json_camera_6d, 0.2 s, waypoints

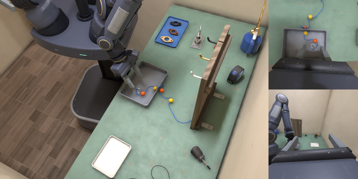R -444 -238 817, 81 50 -32, -58 58 -57, 110. L 4 -39 1061, 45 66 60, -55 74 -40, 50. Camera 955, -9 -53 -84
{"right": {"position": [-0.444, -0.238, 0.817], "rotation": [0.097, -0.641, -0.761, -0.583, 0.583, -0.566], "gripper": 0.110}, "left": {"position": [0.004, -0.039, 1.061], "rotation": [0.706, 0.149, -0.692, -0.547, 0.736, -0.399], "gripper": 0.050}}

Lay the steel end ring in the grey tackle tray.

{"right": {"position": [-0.444, -0.238, 0.817], "rotation": [0.098, -0.642, -0.761, -0.584, 0.582, -0.566], "gripper": 0.110}, "left": {"position": [-0.001, -0.066, 1.018], "rotation": [0.704, 0.150, -0.694, -0.547, 0.737, -0.396], "gripper": 0.050}}
